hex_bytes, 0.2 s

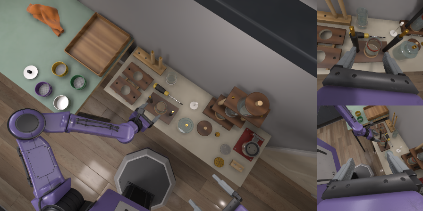R 144 580 -185, -52 67 53, 72 2 69, 94. L -33 902 98, 51 68 53, 72 0 -69, 78. Base. Camera 1794, 0 99 14, 100 0 0

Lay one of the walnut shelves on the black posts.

8008008008008008000006FA61183B8257C97DC2B8800800800
